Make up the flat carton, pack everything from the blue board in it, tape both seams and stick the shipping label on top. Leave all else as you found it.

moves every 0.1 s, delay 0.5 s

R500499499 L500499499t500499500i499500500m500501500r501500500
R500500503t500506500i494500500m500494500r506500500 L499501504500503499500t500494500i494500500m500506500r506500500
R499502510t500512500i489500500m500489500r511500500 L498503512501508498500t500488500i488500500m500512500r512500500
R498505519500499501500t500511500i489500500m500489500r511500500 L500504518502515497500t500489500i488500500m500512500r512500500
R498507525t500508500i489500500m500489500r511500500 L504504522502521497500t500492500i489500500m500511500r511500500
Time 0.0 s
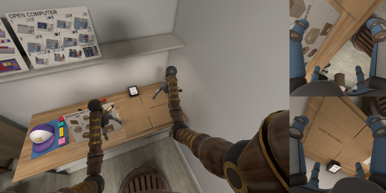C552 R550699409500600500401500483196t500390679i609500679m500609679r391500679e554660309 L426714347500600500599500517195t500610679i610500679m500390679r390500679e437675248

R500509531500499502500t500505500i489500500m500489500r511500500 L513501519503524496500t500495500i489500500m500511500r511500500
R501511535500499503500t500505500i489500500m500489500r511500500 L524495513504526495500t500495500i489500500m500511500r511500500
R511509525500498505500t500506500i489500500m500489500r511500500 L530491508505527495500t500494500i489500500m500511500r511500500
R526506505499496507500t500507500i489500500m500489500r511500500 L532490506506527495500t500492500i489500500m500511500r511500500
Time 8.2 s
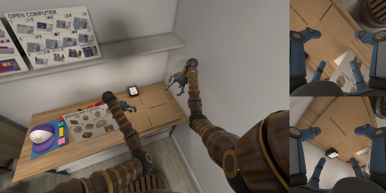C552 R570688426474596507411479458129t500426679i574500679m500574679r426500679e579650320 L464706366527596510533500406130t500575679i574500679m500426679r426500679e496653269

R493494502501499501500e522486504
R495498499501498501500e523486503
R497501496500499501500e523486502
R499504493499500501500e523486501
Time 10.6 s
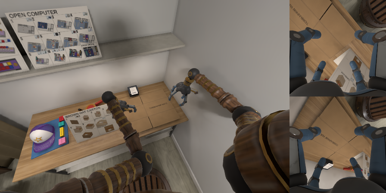C552 R578705407474596492409473468129t500425679i574500679m500574679r426500679e630625314 L465706366528596510533500406130t500575679i574500679m500426679r426500679e498653269

hold
R506499500
R506502500e498502504 L503503499e499502505
R507508500e498508504 L503508499e499508505
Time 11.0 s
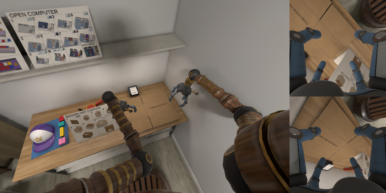C552 R579706405474596491409473469129t500425679i574500679m500574679r426500679e631624313 L466706366528596510533500406130t500575679i574500679m500426679r426500679e499652269

R506515499e498515503 L503514499e499514505
R504500501 L504499500
R505501501
hold
L502499500
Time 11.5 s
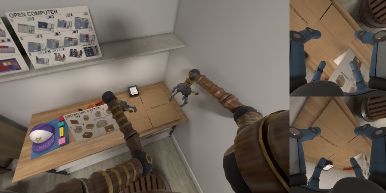C552 R579706406474596491409473468129t500425679i574500679m500574679r426500679e632624313 L466706366528596510533500405130t500575679i574500679m500426679r426500679e499652269

hold
R503501500
Re495505501
Re492509500
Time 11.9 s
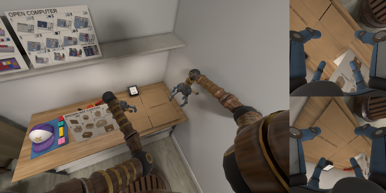C552 R579706406474596491409473469129t500425679i574500679m500574679r426500679e631624314 L466706366528596510533500405130t500575679i574500679m500426679r426500679e499652270

hold
hold
hold
hold
hold
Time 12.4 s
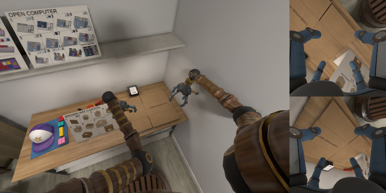C552 R579706406474596491409473469129t500425679i574500679m500574679r426500679e630625314 L465706367528596510533500405130t500575679i574500679m500426679r426500679e498652270

hold
Le490507498
Le479516494
Le474518492
Le473517493
Le473516494
R501500500 Le473514494
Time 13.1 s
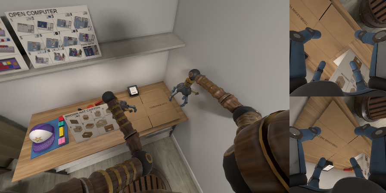C552 R579706406474596491409473469129t500425679i574500679m500574679r426500679e630625314 L465706367528596510533500406130t500575679i574500679m500426679r426500679e498652270

Le473512495
Le474511496
Le475510497
Le476508497
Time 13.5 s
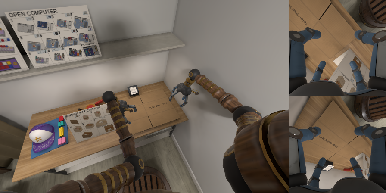C552 R579706406474596491409473469129t500425679i574500679m500574679r426500679e630624315 L465706367527596509533500406130t500575679i574500679m500426679r426500679e488660267

Le478507498
Le480506499
Le481505499
Le482504499
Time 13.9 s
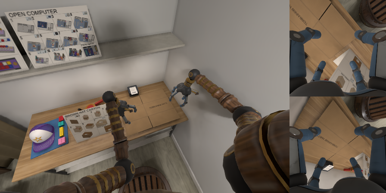C552 R579706406474596491409473469129t500425679i574500679m500574679r426500679e630624315 L465706367527596509533500406130t500575679i574500679m500426679r426500679e476666264

Le483504500
hold
Le494501501
hold
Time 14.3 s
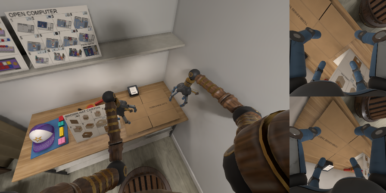C552 R579706407474596491409473469129t500425679i574500679m500574679r426500679e630624315 L465706367527596509533500405130t500575679i574500679m500426679r426500679e466669263

hold
hold
hold
L502499500
